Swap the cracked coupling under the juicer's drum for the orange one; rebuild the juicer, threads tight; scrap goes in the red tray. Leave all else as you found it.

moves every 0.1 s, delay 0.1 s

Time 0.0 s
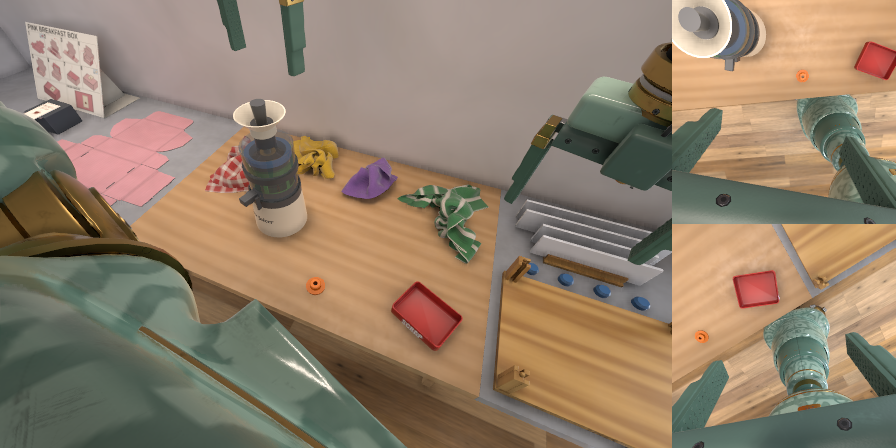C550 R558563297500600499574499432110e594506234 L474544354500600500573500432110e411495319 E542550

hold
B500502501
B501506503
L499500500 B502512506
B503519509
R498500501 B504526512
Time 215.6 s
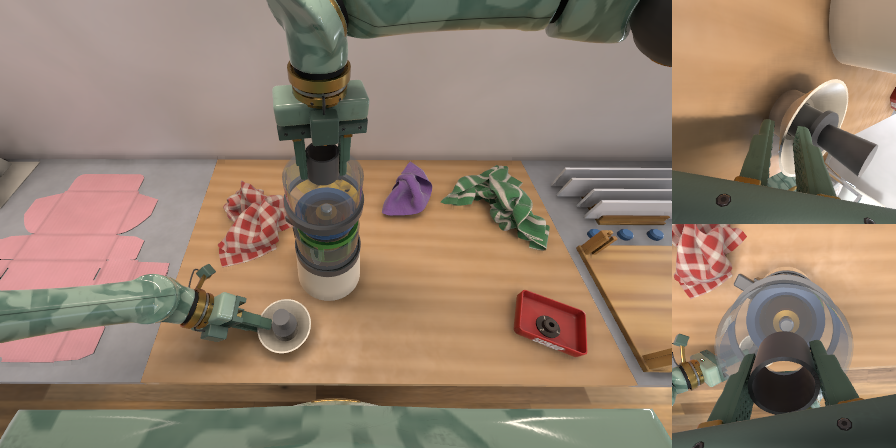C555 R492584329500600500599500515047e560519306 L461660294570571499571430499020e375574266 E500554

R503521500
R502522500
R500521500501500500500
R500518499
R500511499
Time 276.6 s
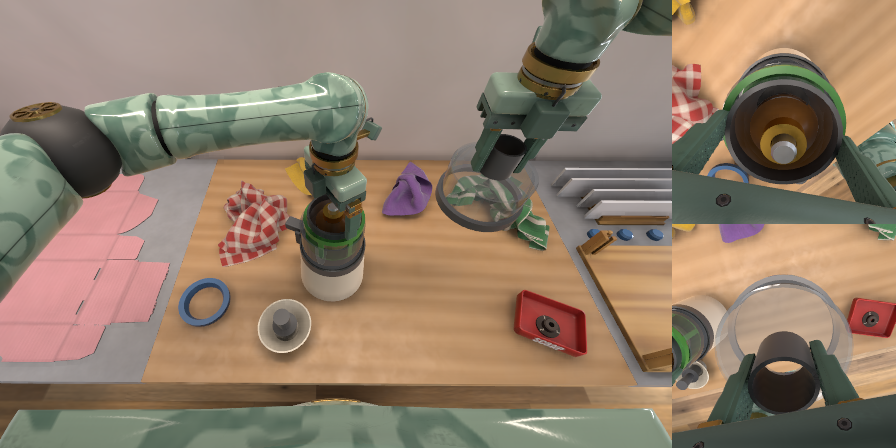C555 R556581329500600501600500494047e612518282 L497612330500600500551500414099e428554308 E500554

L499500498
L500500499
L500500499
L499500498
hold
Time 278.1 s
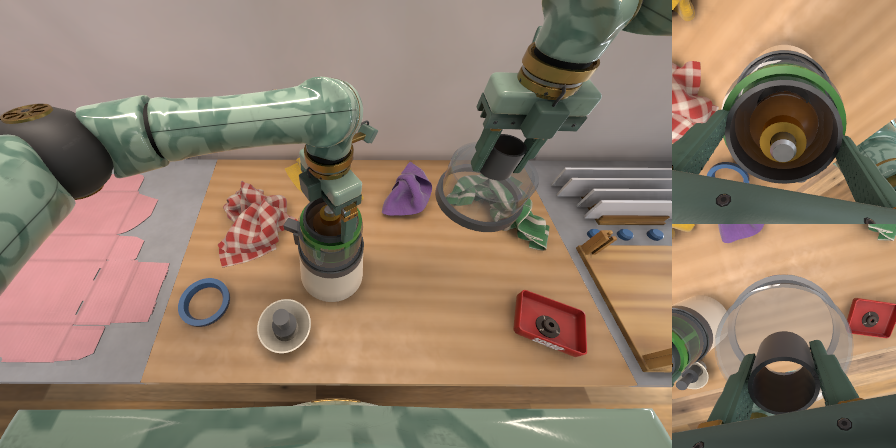C555 R556581328500600500600500494047e612518282 L495612329501600500551500414099e426554308 E500554

L499500499500497500500
L499501499500493500500
L499501499500488500500
L499501499500485500500
L499501499500484500500
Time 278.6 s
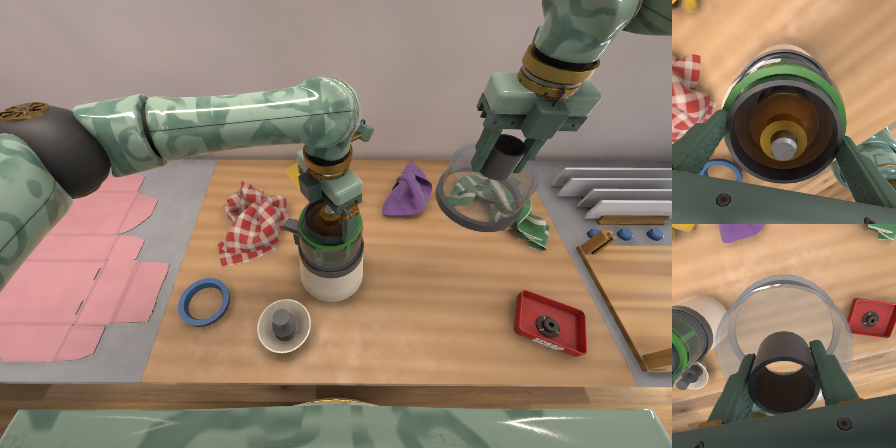C555 R556581329500600501600500494047e612518282 L495612329501600500559500419099e425553308 E500554

L499501499500485500500
L499501500500490500500
hold
L500501500
hold
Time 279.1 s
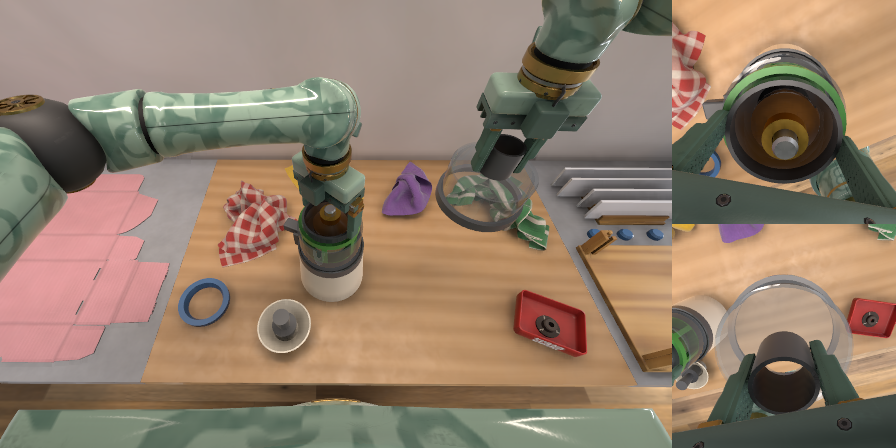C555 R556581329500600500600500494047e612518282 L495612329501600500574500432099e425552308 E500554

L500501500500499500500
L500501500500495500500
L501501500500491500500
L501501500500489500500
L500501500500490500500
L500501500500494500500
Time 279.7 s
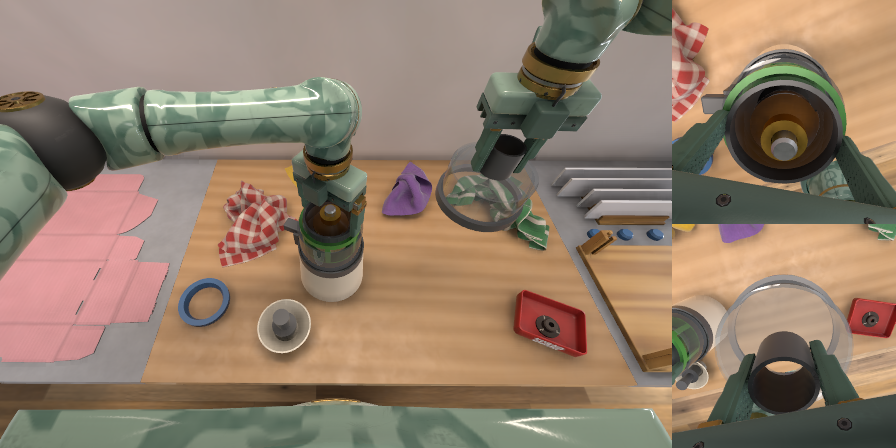C555 R556581329500600500600500494047e612518282 L495612329500600500581500441099e426551308 E500554

L500501499500497500500
hold
hold
L500501500500500500511
hold
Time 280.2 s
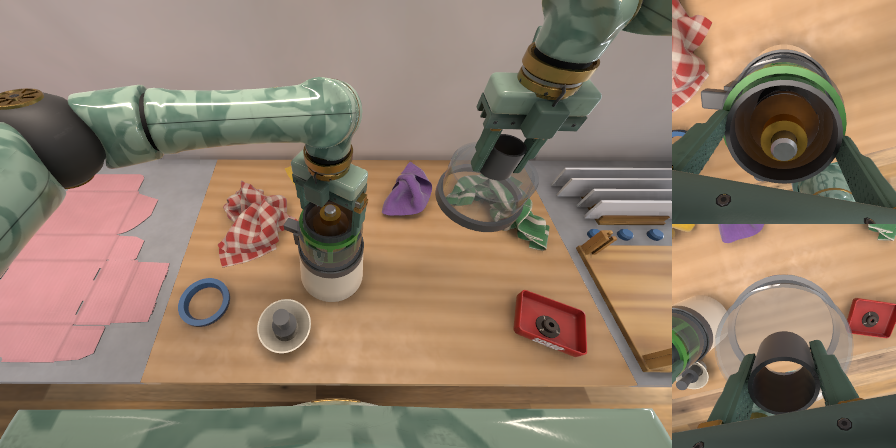C555 R556581328500600500600500494047e612518282 L495612329500600500584500445099e426550308 E500554

L500499500
L500494499
L500489499
L501487500
L500489500
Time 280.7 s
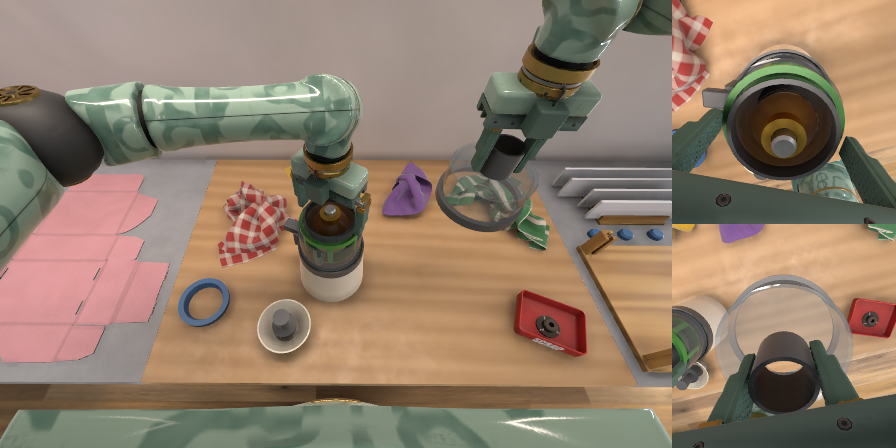C555 R556581328500600500600500494047e612518282 L495611329500600500584500445110e425549308 E500554

L500493500
hold
L500499499
hold
L500500499500500500460
L500500499500500500460
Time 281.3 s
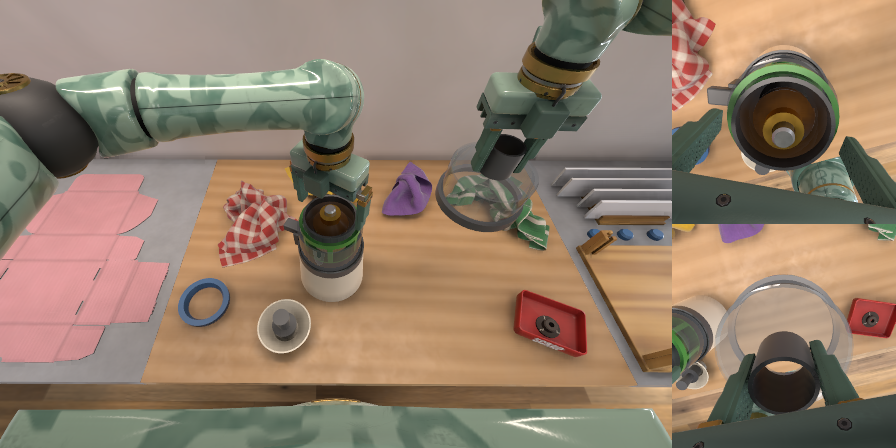C555 R556581328500600500600500494047e612518282 L495608329500600501584500445110e426547309 E500554

L500500499500500500460
L500499500500500500460
L500499500500500500460
L500499499500500500466
L500500499
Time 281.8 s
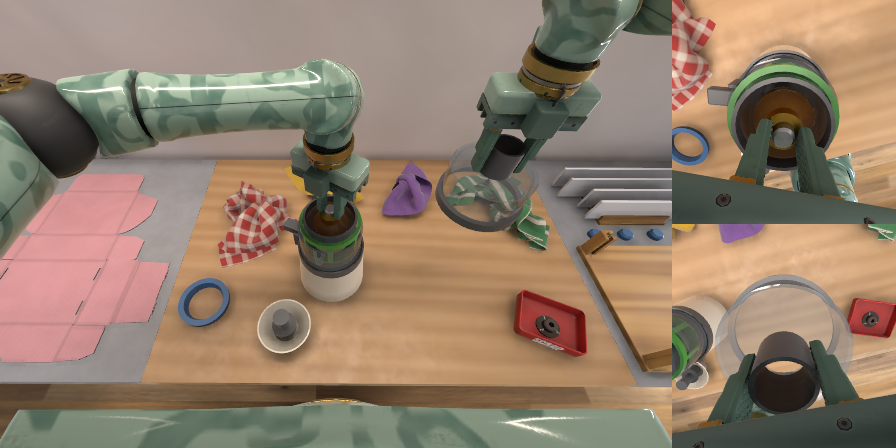C555 R556581328500600500600500494047e612518282 L495608329500600500584500445024e426547309 E500554

hold
L500500499500504500500
L500500499500523500500
L500500499500544500500
L500500499500555500500e500518498
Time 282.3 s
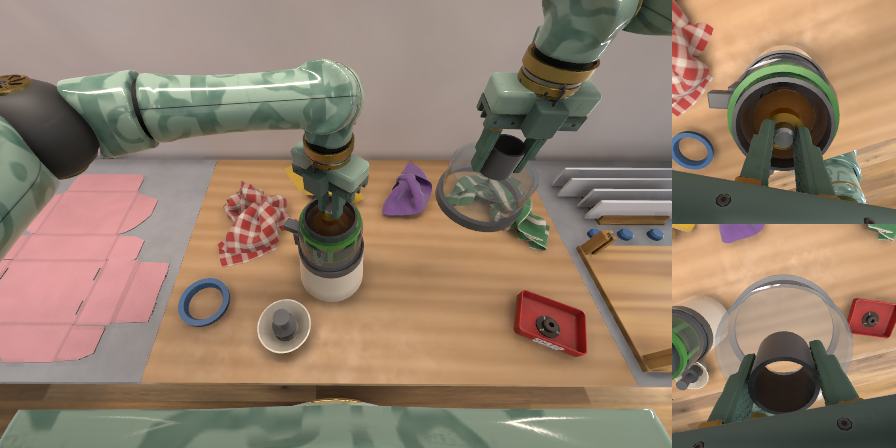C555 R556581328500600500600500494047e612518282 L495608329500600500576500435019e426548309 E500554

L500500499500557501500
L499500499500557501500
L499500500500557500500
L499500500500557500500
L499500500500557500500e503517496
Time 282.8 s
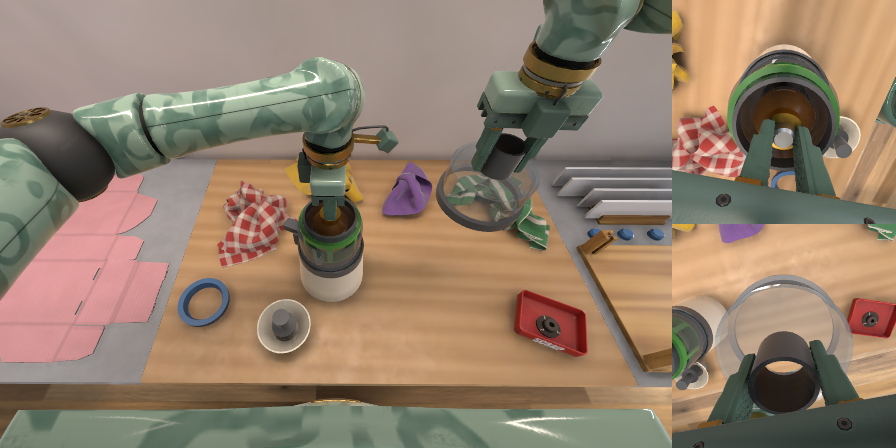C555 R556580328500600500600500494047e612518281 L495607329500600500485500401019e426556307 E500554

L499500500500558500500
L499500500500554500500
L500500500501536500500
L501500499501515500500
hold
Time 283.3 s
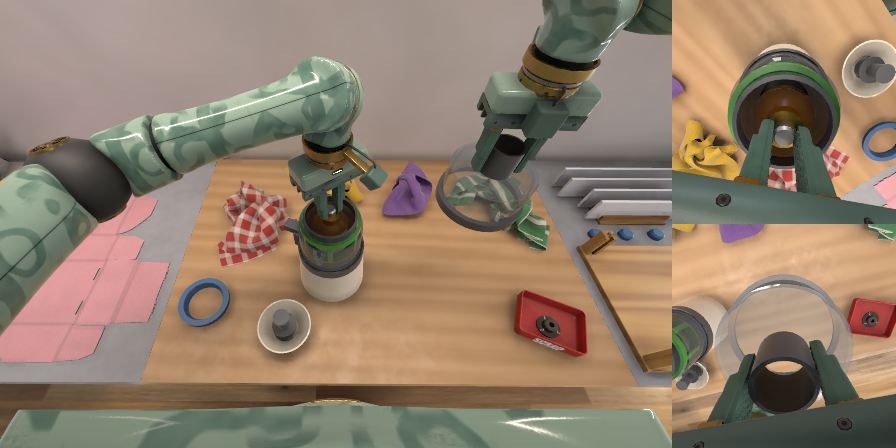C555 R556581328500600500600500494047e612518281 L495607329500600499414500450020e427562306 E500554

hold
L500500499500501500513
hold
hold
hold
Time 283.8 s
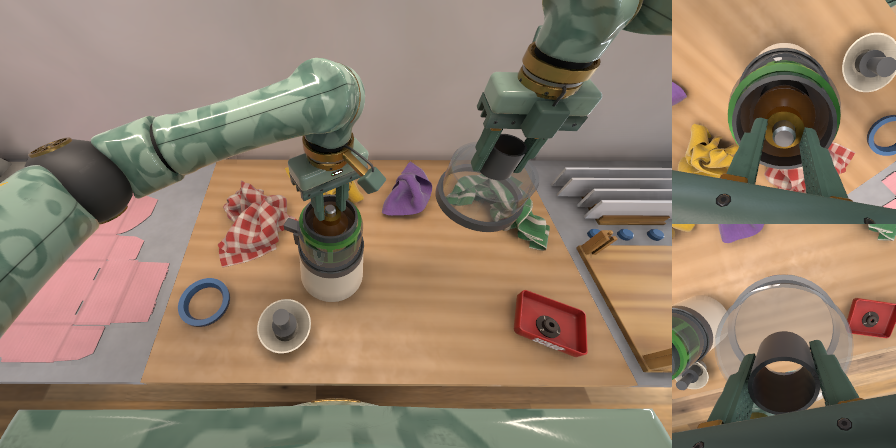C555 R556581328500600500600500494047e612518282 L495608329500600500412500452032e427562306 E500554

L500498500500499500500
L500489500500496500500
L498480499500493500500
L486478498500489500500
L472484496500485500500e472488498
